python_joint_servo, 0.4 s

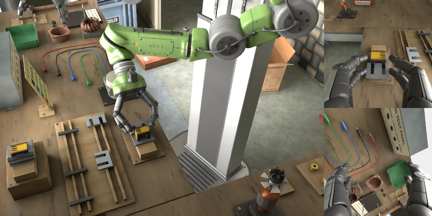R joints 42 -29 88 66 122 151 119, 390 -454 174, 19 -8 -98, 73 -65 20, 126, tips 18 -74 147, 18 74 147, -18 74 147, -18 -74 147. L joints -46 -32 82 42 78 144 -40, 399 105 57, 25 70 -67, 94 -34 -1, 48, tips 18 32 146, 18 -32 147, -18 -34 147, -18 34 147. Torso joints 739. Base. Camera 756 615 695, -48 -56 -68, -76 65 0
right.servo_j([0.737, -0.506, 1.543, 1.151, 2.130, 2.633, 2.073])
right.gripper.move(0.126)
right.move_thumb(0.018, -0.074, 0.147)
right.move_index(0.018, 0.074, 0.147)
right.move_middle(-0.018, 0.074, 0.147)
right.move_ring(-0.018, -0.074, 0.147)
left.servo_j([-0.807, -0.556, 1.430, 0.734, 1.361, 2.515, -0.703])
left.gripper.move(0.048)
left.move_thumb(0.018, 0.032, 0.146)
left.move_index(0.018, -0.032, 0.147)
left.move_middle(-0.018, -0.034, 0.147)
left.move_ring(-0.018, 0.034, 0.147)
torso.move(0.739)
base.move(0.000, 0.000, 0.000)

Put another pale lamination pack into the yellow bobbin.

left.servo_j([-0.781, -0.573, 1.425, 0.762, 1.377, 2.485, -0.704])
left.move_middle(-0.018, -0.021, 0.144)
left.move_ring(-0.018, 0.021, 0.145)
